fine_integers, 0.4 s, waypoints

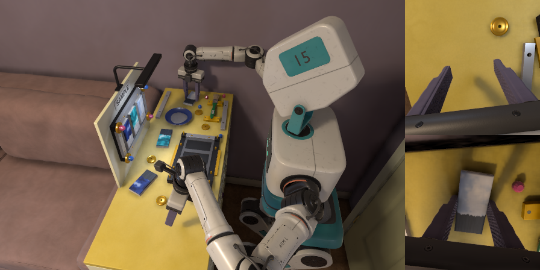R 541 -466 17, 0 0 -100, -98 18 0, 52. L 432 254 83, 26 -2 -97, -8 -100 0, 75. Base. Camera 241 694 884, 15 -71 -69, -98 -20 0
54109,-46560,1667,-20078,24121,-1,5152,43175,25367,8258,31023,-1167,4082,7504,0,0,0

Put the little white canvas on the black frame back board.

53489,-44682,5714,-21230,23178,-94,4794,43174,25374,8253,31021,-1166,4082,7504,-1,1,-3
